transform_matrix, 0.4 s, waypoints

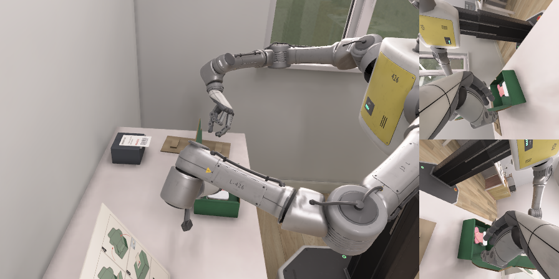R 613 -164 962, 34 44 -83, -77 64 2, 22, tips 15 32 134, 26 70 136, 7 70 135, -11 44 71. L 667 183 971, 34 -66 -67, 89 46 0, 22, tips 15 -32 134, 25 -70 135, 6 -69 135, -11 -71 132. Base. Camera 658 918 1598, -2 -85 -53, -100 -1 6
right matrix: -0.541 -0.769 0.342 0.613 -0.633 0.639 0.437 -0.164 -0.554 0.020 -0.832 0.962; gripper: 0.022; thumb: 0.015 0.032 0.134; index: 0.026 0.070 0.136; middle: 0.007 0.070 0.135; ring: -0.011 0.044 0.071
left matrix: -0.308 0.888 0.340 0.667 0.594 0.459 -0.661 0.183 -0.743 -0.002 -0.669 0.971; gripper: 0.022; thumb: 0.015 -0.032 0.134; index: 0.025 -0.070 0.135; middle: 0.006 -0.069 0.135; ring: -0.011 -0.071 0.132
base: 0.000 0.000 0.000

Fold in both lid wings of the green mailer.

right matrix: -0.376 -0.832 0.409 0.642 -0.561 0.555 0.614 -0.181 -0.738 0.001 -0.675 0.972
left matrix: -0.308 0.888 0.340 0.667 0.593 0.459 -0.662 0.183 -0.744 -0.002 -0.668 0.971; thumb: 0.015 -0.031 0.135; index: 0.025 -0.069 0.135
